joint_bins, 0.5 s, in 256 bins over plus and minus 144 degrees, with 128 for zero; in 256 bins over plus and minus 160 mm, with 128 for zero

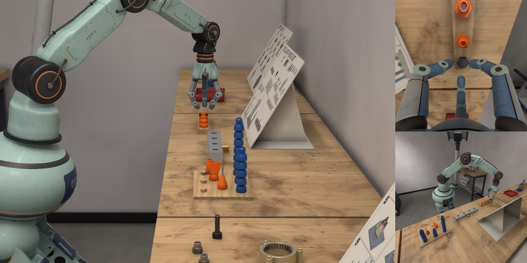R joints -40 39 73 -7 61 -106, 444 382 922, -1 -1 -100, -86 51 1, 36, tips 0 -26 147, 23 13 146, -23 13 146. Torso joints 234. Base. Camera 405 -1854 1410, 1 97 -25, 100 -1 0

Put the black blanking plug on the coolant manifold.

128 129 129 128 125 128 66 128 128 128 128 128 128 128 128 128 128 128 128 128
